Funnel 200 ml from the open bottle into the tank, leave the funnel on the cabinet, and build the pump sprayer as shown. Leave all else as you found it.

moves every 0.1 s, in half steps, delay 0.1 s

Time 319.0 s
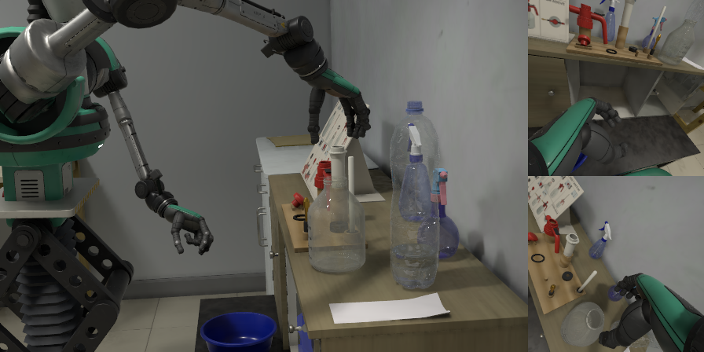C512 R532550580500600500583500555077t515501624i521593625m504593625r488594622l472594607e456480505 L446633659506569428401494487036t515479625i524428625m506428625r490459566l479461560e392525716

L448596479523498503500
L445598480523498503500
L445596480523498503500
L448594479521498502500
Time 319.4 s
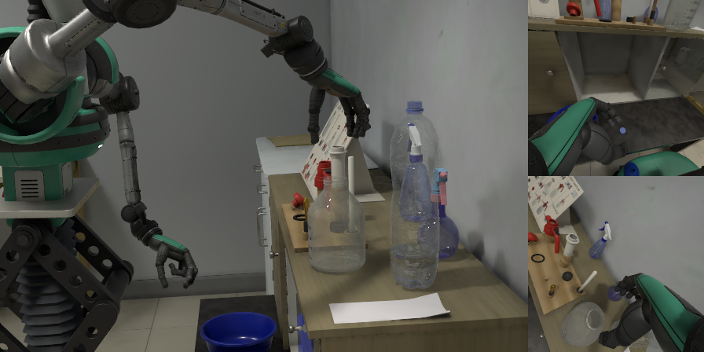C512 R532550580500600500583500555077t515501624i521593625m504593625r488594622l472594607e456480505 L435654654504579439401493484036t515479625i524428625m506428625r490459566l479461560e400539712

L449590480521498502500e521576459
L459574483517500502500e518562462
L470554489512500502500
L485528494508500502500
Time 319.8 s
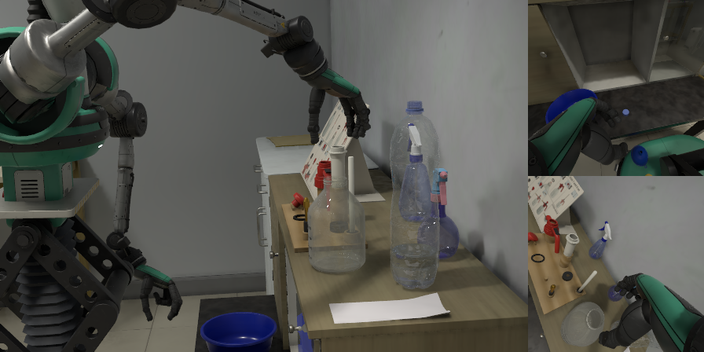C512 R532550580500600500583500555077t515501624i521593625m504593625r488594622l472594607e456481505 L425672650503587450402494483036t515479625i524428625m506428625r490459566l479461560e404554704

hold
hold
hold
L500500500
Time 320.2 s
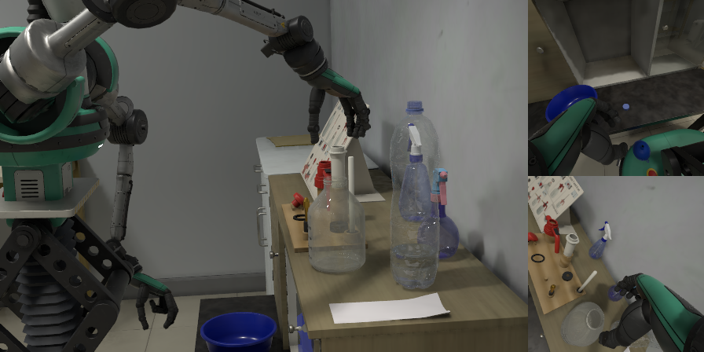C512 R532550580500600500583500555077t515501624i521593625m504593625r488594622l472594607e456480505 L423676650502588453402493483036t515479625i524428625m506428625r490459566l479461560e404557702

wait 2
L500504500e489504503
R500498500 L500510500e479510505
Re498510499 L497516501e478516507
Re497514496 L499518502e481520506
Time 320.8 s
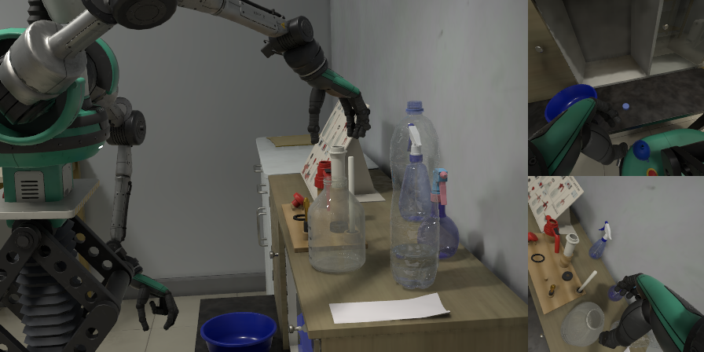C512 R532550580500600500583500555077t515501624i521593625m504593625r488594622l472594607e456481505 L423677650502588453402493483036t515479625i524428625m506428625r490459566l479461560e402558703

R498498499e497518496 L498522499e484524505
Re498520495 L500526500e484528505
Re497524496 L500532500e486534504
Re498528495 L500536500e486538504
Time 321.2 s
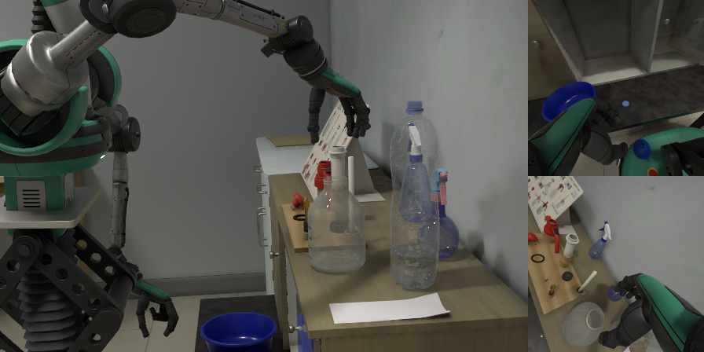C512 R532549580500600500584500555077t515501624i521593625m504593625r488594622l472594607e456484504 L423682650502588453402493483036t515479625i524428625m506428625r490459566l479461560e399563703

Re498532495 L500538500e489540503
Re498532495 L500540500e491542504
Re500534496 L498542499e492544503
Re500534496 L498544499e492546503
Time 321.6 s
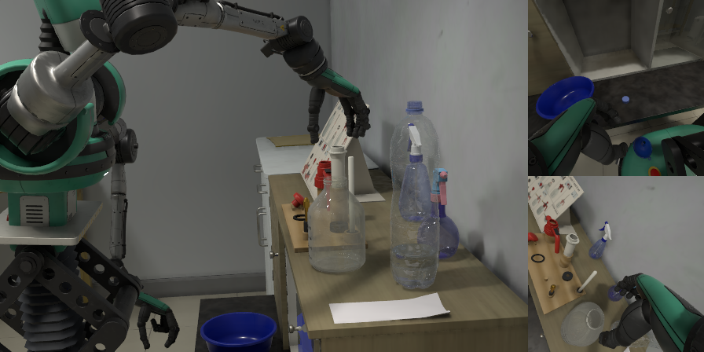C512 R531550580500600500583500555077t515501624i521593625m504593625r488594622l472594607e455491503 L423689650502588453402493483036t515479625i524428625m506428625r490459566l479461560e397572704

Re502534496 L500544500e493546501
Re502534496 L500546500e493546501
Re502534496 L500546500e495544502
Re504536497 L498544499e495546502
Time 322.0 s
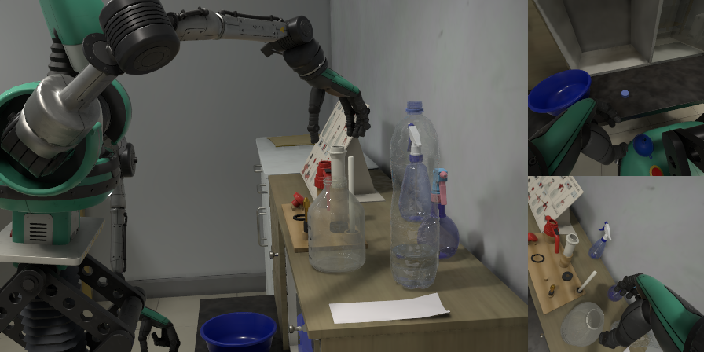C512 R532549580500600500584500555077t515501624i521593625m504593625r488594622l472594607e456498502 L423700650502588453402493483036t515479625i524428625m506428625r490459566l479461560e395581704

Re504536497 L500542500e496544503
Re504536500 L502540501e496542503
Re504536500 L500538500e497540505
R498500499e504536500 L500534500e497536505
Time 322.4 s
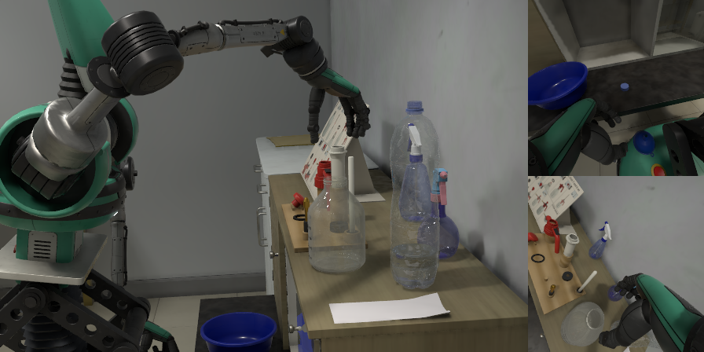C512 R532549580500600500583500555077t515501624i521593625m504593625r488594622l472594607e456505501 L422708650502588453402493483036t515479625i524428625m506428625r490459566l479461560e394591704

Re504530500 L500530500e498532504
Re505524503 L502526501e496528500
R500500500e505520503 L502522501e494524499
R500502500e505518503 L500518500e494520499
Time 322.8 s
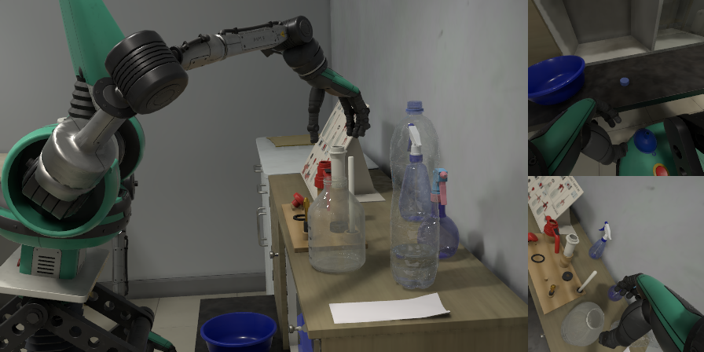C512 R532549580500600500584500555077t515501624i521593625m504593625r488594622l472594607e457512501 L423716650502588453402493483036t515479625i524428625m506428625r490459566l479461560e394597705

R500504500e504512502 L501514498e494514499
Re504508502 L500508500e492508498
Le492504498
L500500500
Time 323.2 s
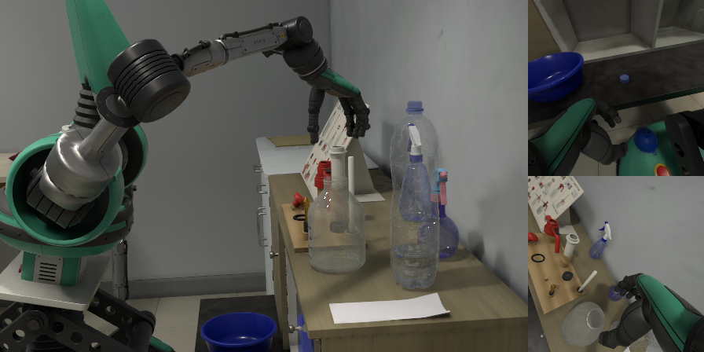C512 R532550580500600500583500555077t515501624i521593625m504593625r488594622l472594607e458515502 L423718650502588453402493483036t515479625i524428625m506428625r490459566l479461560e392600705

hold
hold
hold
L502520488
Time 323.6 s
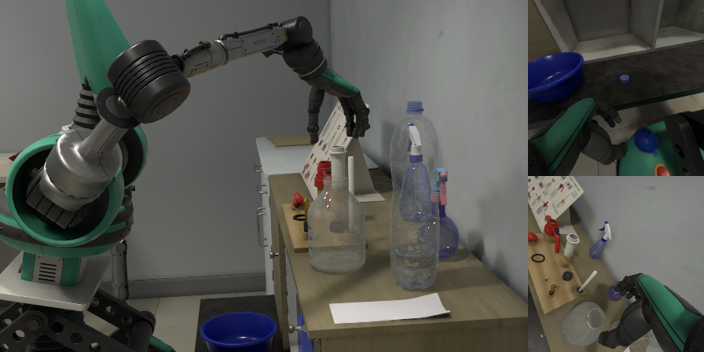C512 R531550580500600500583500555077t515501624i521593625m504593625r488594622l472594607e458515501 L423718650502588453402493483036t515479625i524428625m506428625r490459566l479461560e392600705

R500500500 L508540472498500499500
L512556459
L513566455497498501500
L513570450497498501500
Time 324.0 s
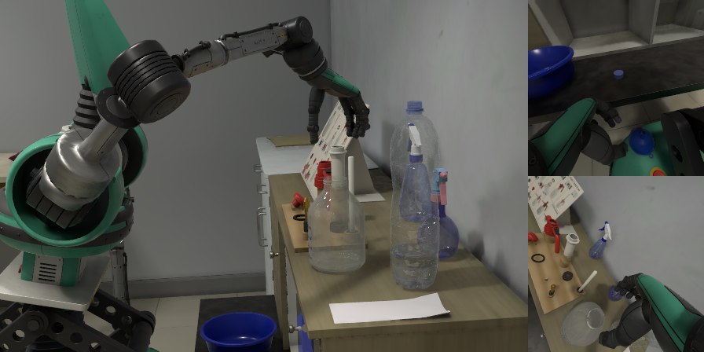C512 R532550580500600500583500555077t515501624i521593625m504593625r488594622l472594607e458515502 L425727644503588452402493483036t515479625i524428625m506428625r490459566l479461560e391607700

L514570451498500499500
L512558459
L509544471500500500500
L504524484
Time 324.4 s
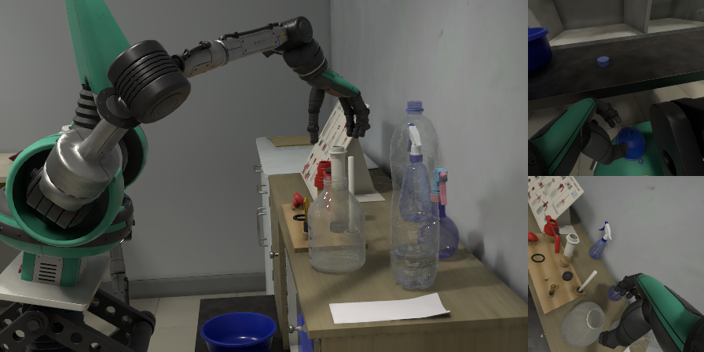C512 R532550580500600500583500555077t515501624i521593625m504593625r488594622l472594607e458515502 L428740634503587450402493483036t515479625i524428625m506428625r490459566l479461560e393620687

L501510494
hold
hold
hold
L500512496t500498499i500501500m500501500
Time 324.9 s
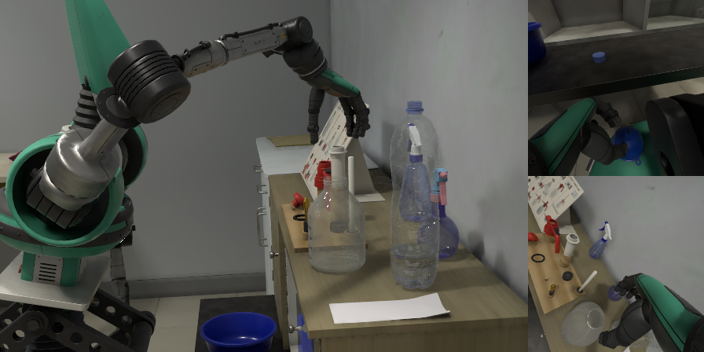C512 R532550580500600500583500555077t515501624i521593625m504593625r488594622l472594607e458515502 L428742633503587450402493482036t515479625i524428625m506428625r490459566l479461560e394623683

L502524488t500494499m500502500r500500499l500500499
L503530481t500497500
L502528483m500501500
L503528486500500500500t501494499i500504499m500503499r500500499l501499499
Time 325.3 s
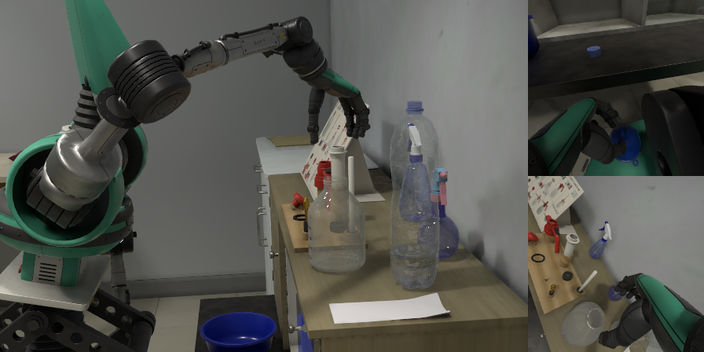C512 R532550580500600500583500555077t515501624i521593625m504593625r488594622l472594607e458515502 L429747630503587450402493482030t515475624i524429625m506430625r490459566l478461559e396626679

L503526486t500501500i500500501m500499500r500500501l501500501
L503516490t500495499i500502500m500502500r499500500l501500500
Lt500503501i500500501r500500501l500500501
Lt500498500i500502500m500501500
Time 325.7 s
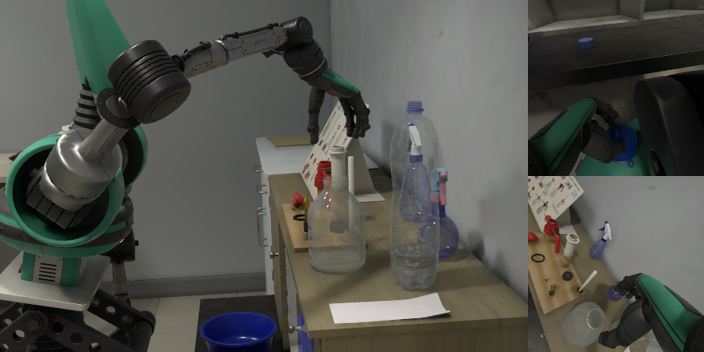C512 R532550580500600500583500555077t515501624i521593625m504593625r488594622l472594607e458515502 L429751628503587450402493482027t515472624i524430625m506431625r490460566l479461559e398630672

Lt500494499i500504499m500503499r500500498l500499498
Lt500496500i500505500m500504500r500501500l501500500
Li500505500l500500501
Lt500499501m500503501r500500501l500500501
Lt500498501i500505500m500504501
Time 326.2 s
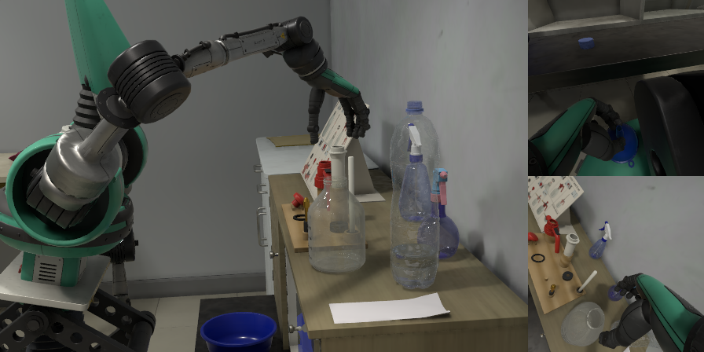C512 R532550580500600500583500555077t515501624i521593625m504593625r488594622l472594607e458515502 L429751628503587450402493482019t515468624i524435625m506435625r490460565l479461559e398630672

Lt500496500i500505500m500504500
Lt500495500i500505500m500505500
Lt500494500i500506500m500505500
Lt499500500i500501500m500505500
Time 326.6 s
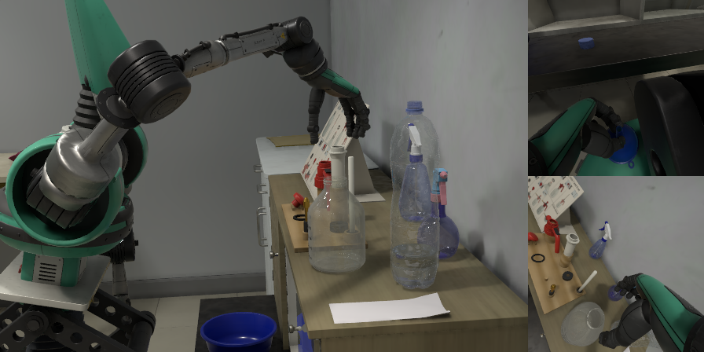C512 R532550580500600500583500555077t515501624i521593625m504593625r488594622l472594607e458515502 L429751628503587450402493482011t515466625i524440626m506440625r490460566l479461559e398630672

Lt500498499i500502499m500501499
Lt501492497i499504498m500502498r500500499l500500499
Lt501485495i499506498m500504497r500500497l500500497
Lt502483494i498507497m500506497l501500497
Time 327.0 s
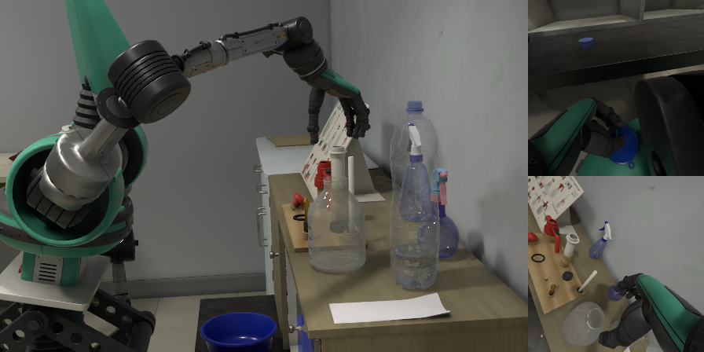C512 R532550580500600500583500555077t515501624i521593625m504593625r488594622l472594607e458515502 L429751628503587450402493482009t515466625i524442625m506441625r490460566l479461559e398630672

Lt501485495r500500497
Lm500507497r500500497l501499498
Ll501500498
Lr500500497l500500498
L498498499i499507498r500500497l500500498
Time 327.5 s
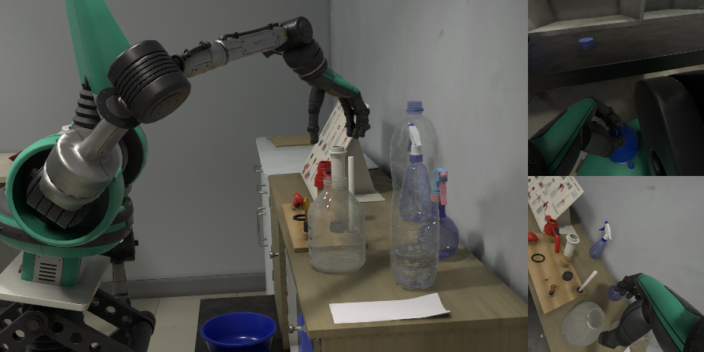C512 R532550580500600500583500555077t515501624i521593625m504593625r488594622l472594607e458515502 L429751628503587450402493482008t515464624i523442625m507441625r490460561l479460555e398630672

L495488502
L490476506t502485495m499507497r500499497l500499498
L485468515
L485468524e491476543
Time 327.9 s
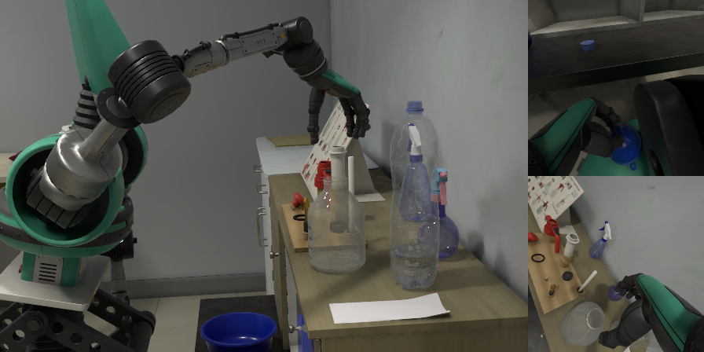C512 R532550580500600500583500555077t515501624i521593625m504593625r488594622l472594607e458515502 L428749629503587450402493482007t514463624i524441625m507441625r490460558l479460553e396628675

L482472529t503487496i499508497r500499499l500499499
L483474532
L481476531
L483480527r499499499l500500499
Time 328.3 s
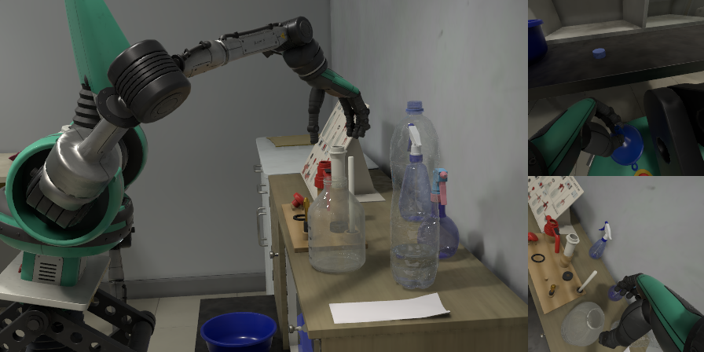C512 R532550580500600500583500555077t515501624i521593625m504593625r488594622l472594607e458515502 L425743634503587450402493482007t515463624i524442625m506442625r490459557l478458552e394623683

L490488515
hold
L500498500i497509497m500504498r500499500
hold
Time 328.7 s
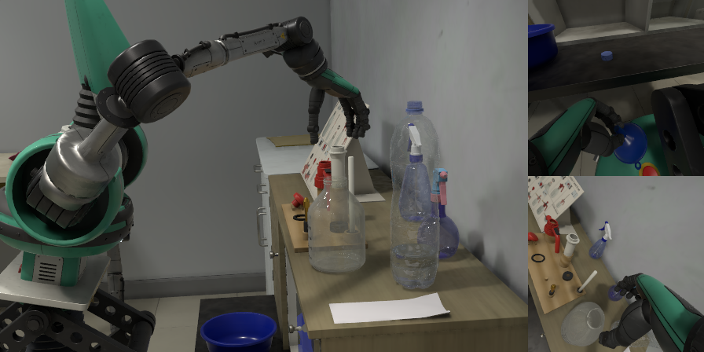C512 R532550580500600500583500555077t515501624i521593625m504593625r488594622l472594607e458515502 L422740638503587450402493482006t515463624i525441625m506443624r490458556l478458551e392620687

hold
hold
R500500500 L500498500
R500502500 L502494501
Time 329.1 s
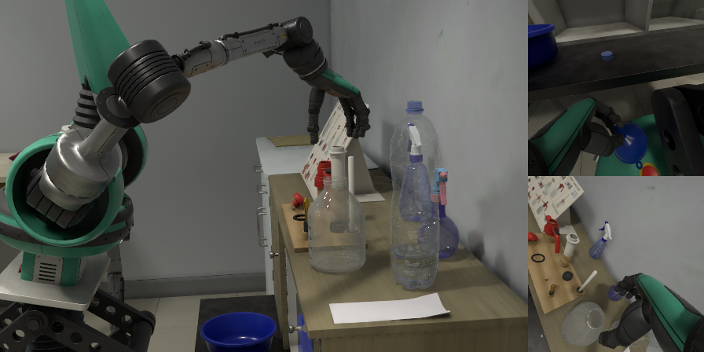C512 R532550580500600500583500555077t515501624i521593625m504593625r488594622l472594607e458515502 L422740638503587450402493482006t515463624i524441626m506443624r490457556l478458551e392620687

Re499492502 L502490501e487490495
Re497484501 L502484501e480484492
Re497478501 L499480497e481478490
R498504499e497480501 L500476500e484476492
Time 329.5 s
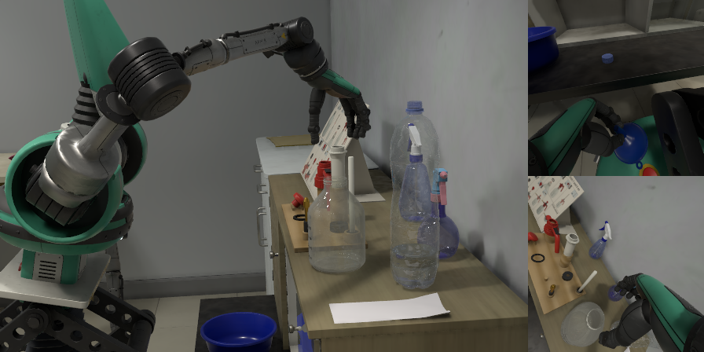C512 R532550580500600500583500555077t515501624i521593625m504593625r488594622l472594607e457513502 L423738638503587450402493482006t515463624i524441626m506443624r490457556l478458551e390618687

Re497476501 L501470498e484472492
Re497472501 L500466500e482466491
Re497470501 L501464498e482464491
R500502500e496466503 L499462502e482462491
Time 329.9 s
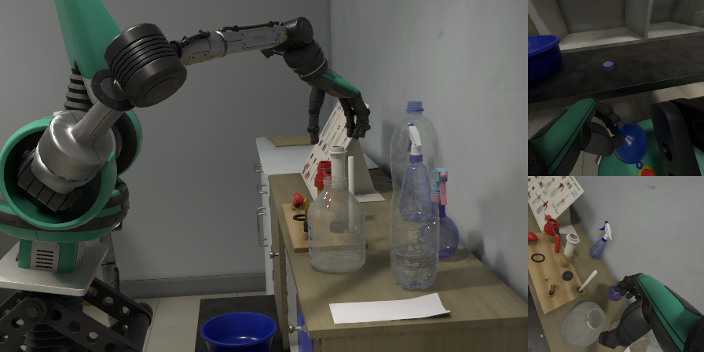C512 R532550580500600500583500555077t515501624i521593625m504593625r488594622l472594607e457508501 L423732638503587450402493482006t515463624i524441626m506443624r490457556l478458551e387612685

Re498464504 L500458500e484460492
Re498464504 L498456499e484456492
Re498464504 L501454498e484456492
Re498464504 L498454499e483456493
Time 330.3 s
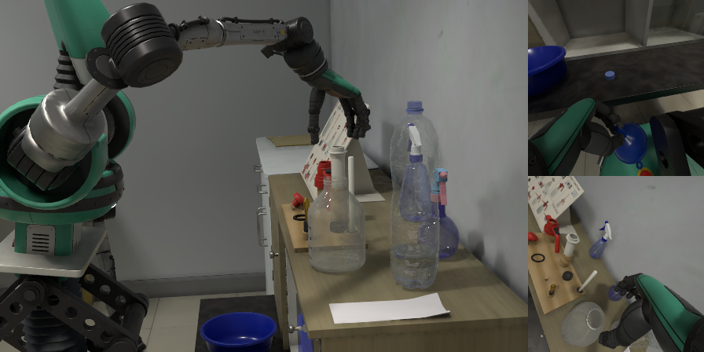C512 R532550580500600500583500555077t515501624i521593625m504593625r488594622l472594607e456501502 L423724638503587450402493482006t515463624i524441626m506443624r490457556l478458551e383603684

R500500500e500466504 L499454502i498511497m500503499e483456493
Re500466504 L497454501e483456493
Re500464504 L498454499e486456493
Re499464506 L498456499e489458492
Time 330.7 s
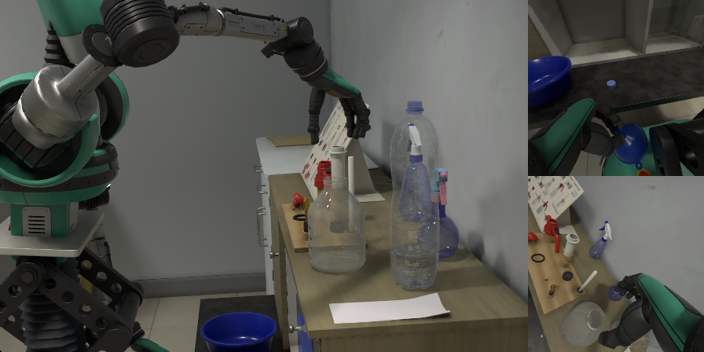C512 R532550580500600500583500555077t515501624i521593625m504593625r488594622l472594607e456494503 L423714638503587450402493482006t515463624i524441626m506443624r490457556l478458551e380594682

Re501466507 L498458499e491460491
Re502468505 L500462500e491462491
R500498500e502470505 L500464500e490464493
Re502476505 L497468501e491468495
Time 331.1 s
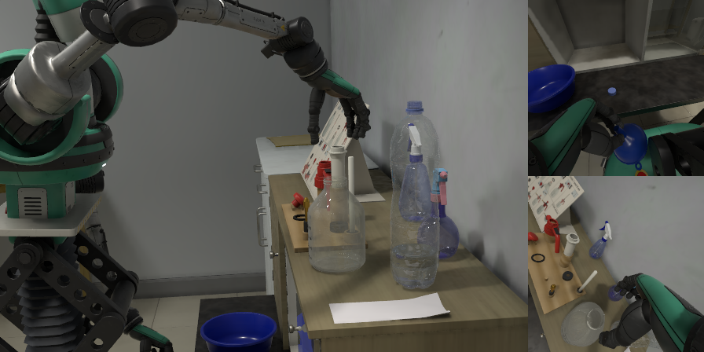C512 R532550580500600500583500555077t515501624i521593625m504593625r488594622l472594607e456486504 L423705638503587450402493482006t515463624i524441626m506443624r490457556l478458551e378585681

R500498500e502478505 L498470499e490472497
Re503482504 L500474500e490476497
Re501486503 L500478500e493480496
R498498499 L500482500e492486498
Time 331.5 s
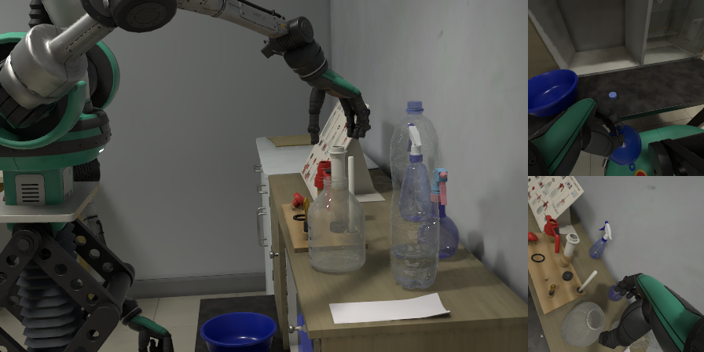C512 R532550580500600500583500555077t515501624i521593625m504593625r488594622l472594607e456482505 L423700638503587451402493482007t515463624i524441626m506442625r490457556l478458551e376579679

R500496500 L500488500e492490498
L498492499e494496499
Le497498501
L500496500
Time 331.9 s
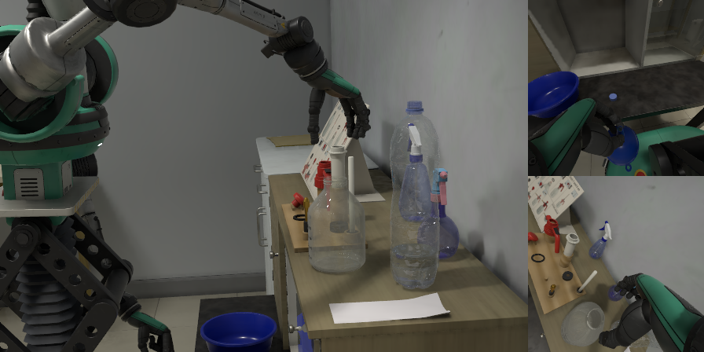C512 R532550580500600500583500555077t515501624i521593625m504593625r488594622l472594607e456480505 L422697638503587451402493482007t515463624i524441626m506442625r490457556l478458551e374577678

hold
hold
E495493
E479470
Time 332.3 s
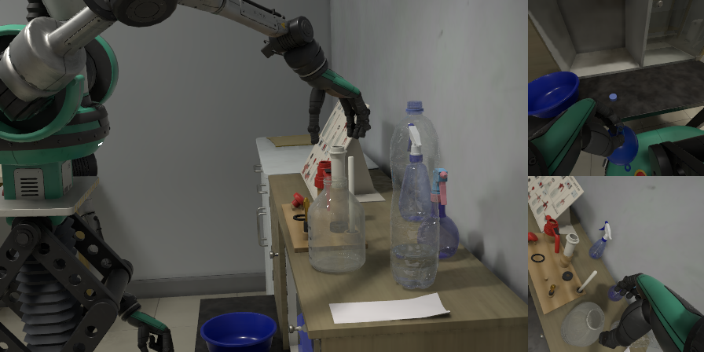C512 R532550580500600500583500555077t515501624i521593625m504593625r488594622l472594607e456480505 L422697638503587451402493482007t515463624i524441626m506442625r490457556l478458551e374577678

E455437
E432406
E419388
E421391
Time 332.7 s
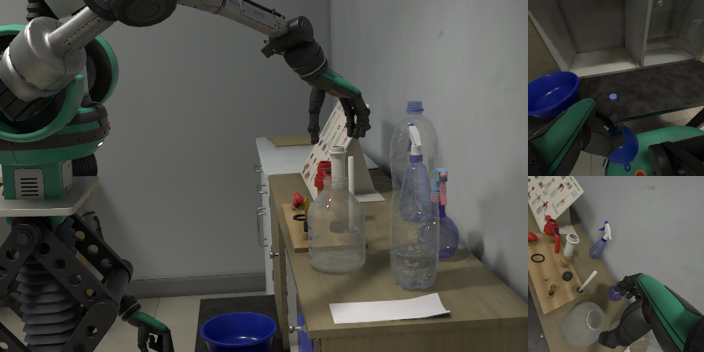C512 R532550580500600500583500555077t515501624i521593625m504593625r488594622l472594607e456480505 L422697638503587451402493482007t515463624i524441626m506442625r490457556l478458551e374577679

E437414
L500498500498500500500
hold
Li498511495
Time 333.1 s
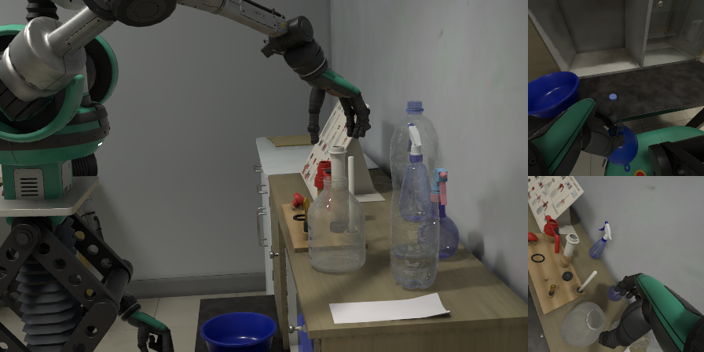C512 R532550580500600500583500555077t515501624i521593625m504593625r488594622l472594607e456480505 L422697638503587450402493482007t515463624i524441626m506442625r490457556l478458551e374577679

hold
hold
hold
hold
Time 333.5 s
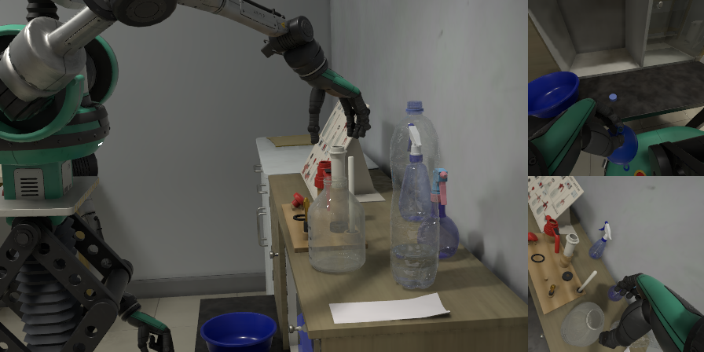C512 R532550580500600500583500555077t515501624i521593625m504593625r488594622l472594607e456480505 L422697638503587450402493482007t514464624i524442625m506442625r490457556l478458551e375577679

R494500496512502500500t500496500i500504501m500504500r500504500l500503498e497518474 L514480506494492498500
R490500492524502503500t500491500i500510501m500510500r500509500l500508496 L528460515488484496500
R486500486532502503500t500488499i500509500m500513500r500510500e486546437 L541440523484476493500t505487495
R486498486536502503500i500507499r500508500e484548439 L547432524480472493500
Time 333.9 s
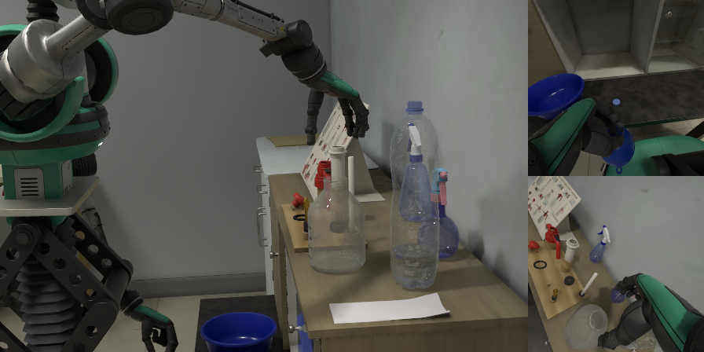C512 R530550580499599511584495554090t515494625i521600625m504599626r488600622l473597606e456483500 L426692640509584446403494475007t513463624i524442625m506442625r490457556l478458551e373576681

R486500486538502505500i500504499r500505500l499506497e480548441 L553424524478472491500
R486500488538502505500r500503500e478544447 L557418526478472489500
R484502489538502503500e476544451 L559416526478474489500
R484502489538504503500e476554453 L559414522478478489500
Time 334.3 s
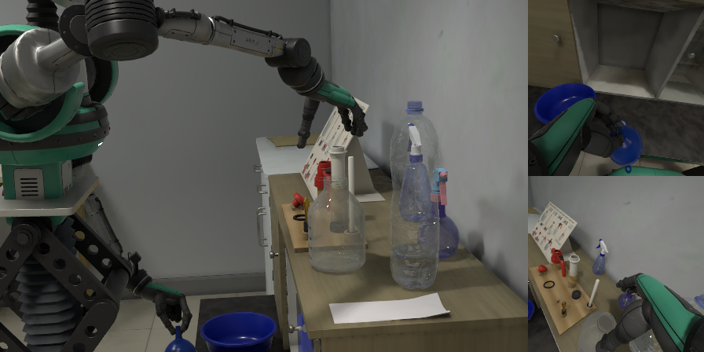C512 R527549578495593537585484550096t515488623i521605624m504606625r487607622l472604602e452492488 L438676645526574438410496457005t514463624i524442625m506444624r490457556l478458551e369569688

R486502488538504503500e475556457 L559412518478482487500t505487496i497511496m500501500
R486502488538502505500 L558412514478484487500e493472524
R486502488538502503500 L556410510478486487500e495472522
R484504489538502503500 L554410506478488489500
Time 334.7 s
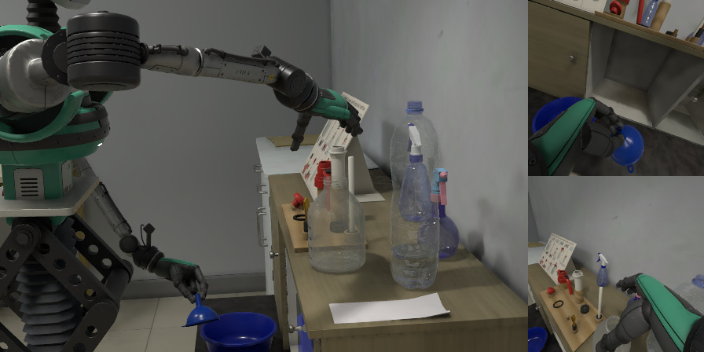C512 R524549576494580560587475543096t515488623i521605624m504606625r487607622l472605602e447503479 L451657649540562433416496446005t515463624i523441625m506445624r490457556l478458551e367562694

R484502489538502503500 L554406504476490489500
R484504489538502505500 L552408500476492489500
R486504490538502505500 L550406494476494487500
R484504491538502503500 L546406490476496487500
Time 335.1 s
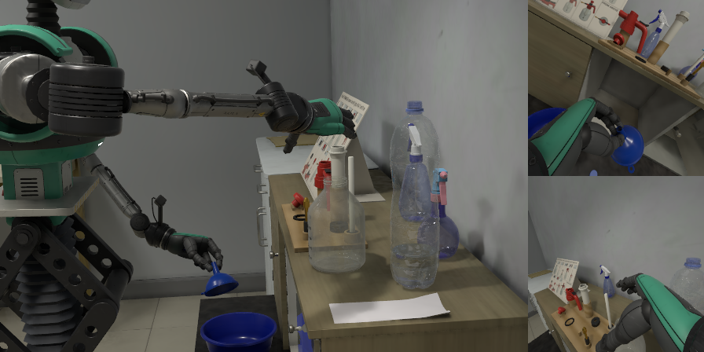C512 R521549575493561579589468533096t515488623i521605624m504606625r487607622l472605602e442518473 L462637649549547427419493441005t515463624i523441625m506445624r490457556l478458551e367556699

R484506491538502503500e466586495 L545404485476498489500
R484506493540502503500e468590503 L543404481476500489500
R484506493540502505500e466590509 L539404475476502491500
R484504495540502505500e465590517 L537402473474504491500
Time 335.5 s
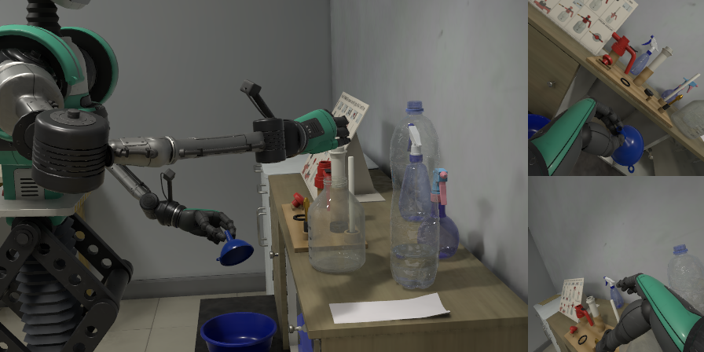C512 R518549573493537592590463522096t515488623i521605624m504606625r487607622l472605602e435534472 L472617646554531421420490441005t515463624i523441625m506445624r490457556l478458551e369551703

R484504495538502503500e461594525 L535402469474504491500
R486504494538502503500e461594533 L533402467474506491500
R486506494536502503500e463584539 L529404463474508493500m500499501
R488504496532502503500e467570539 L529404461474510493500
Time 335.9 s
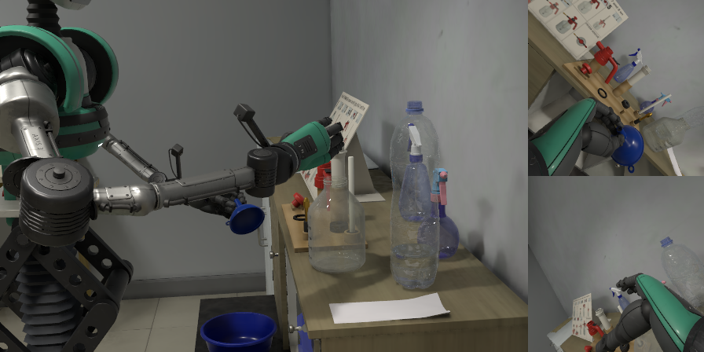C512 R516549572494512599592462510096t515488623i521605624m504606625r487607622l472605602e427552476 L479596640552513415417485447005t515463624i523441625m506445624r490457556l478458551e373547706

Re479542525 L527406459474514493500
R498502500508500500500 L525406457474514495500
L528406453474516497500t504487496m500501499
L532410451474518499500
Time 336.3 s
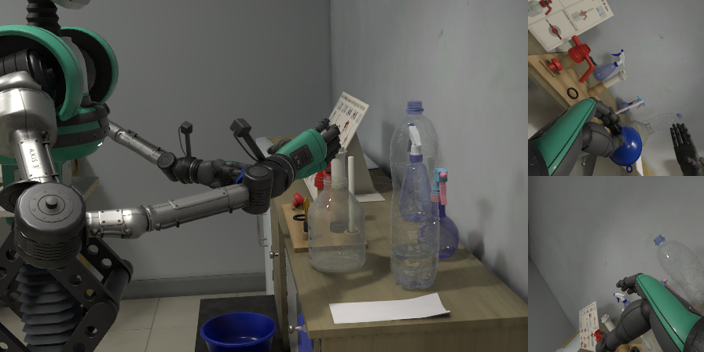C512 R514549571495500600592462505096t515488623i521605624m504606625r487607622l472605602e422562481 L485576631544495410412480458006t515463624i523441625m506443625r490457556l478458551e377546708

L538416447478520501500
L546422444480522503500e557534486
L552438446486520506500e580514495
L556454450492518506500
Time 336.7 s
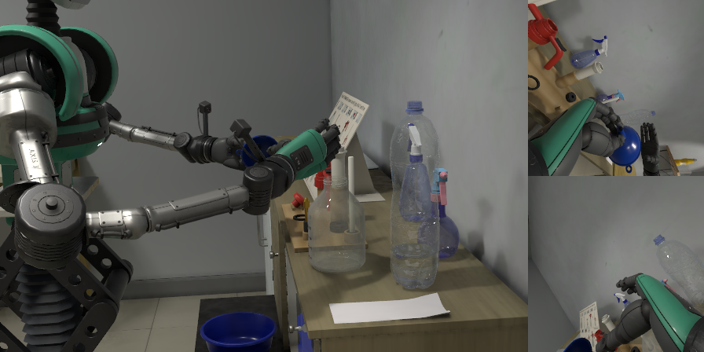C512 R514549571495500600592462505096t515488623i521605624m504606625r487607622l472605602e422562481 L493558619531480407407473475006t515463624i523441625m506443625r490457556l478458551e385552706

L554468452498514508500
L549476458502510508500
L549484466506508506500
L547488466506508506500
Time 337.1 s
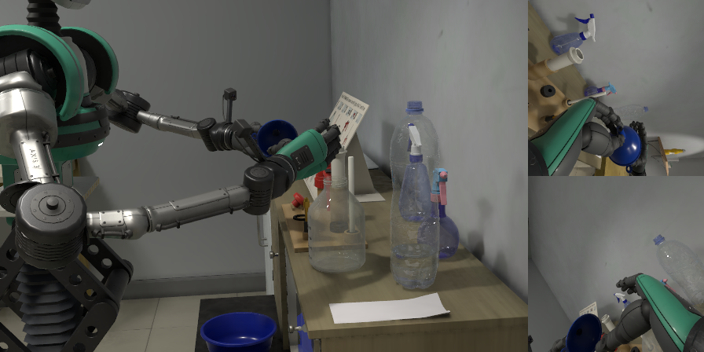C512 R515549571495500600592462505096t515488623i521605624m504606625r487607622l472605602e422562481 L504551610523479405406469485006t515463624i523441625m506443625r490457556l478458551e406548707

L543490465506506506500
L539490467508506506500
L525494479
hold
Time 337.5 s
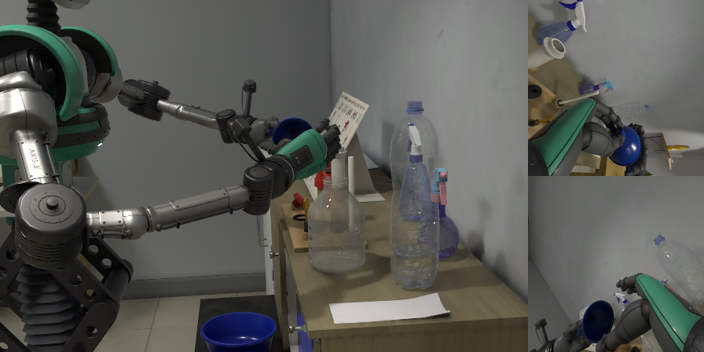C512 R515549571495500600592462505096t515488623i521605624m504606625r487607622l472605602e422562481 L512549603518483403407466489006t515463624i523441625m506443625r490457556l478458551e420541705

hold
R498498502
L500500502
hold
